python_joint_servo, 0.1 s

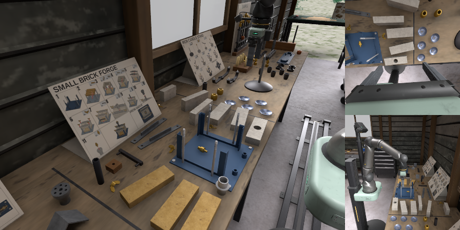R joints 20 7 -7 108 1 65 -27, 422 -188 300, 0 0 -100, 0 -100 0, 110. Torso joints 516. Base. Camera 242 708 556, 45 -72 -52, -85 -53 0
arm.servo_j([0.350, 0.120, -0.117, 1.883, 0.016, 1.140, -0.473])
arm.gripper.move(0.110)
torso.move(0.516)
base.move(0.000, 0.000, 0.000)

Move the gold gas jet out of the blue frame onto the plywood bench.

arm.gripper.move(0.070)
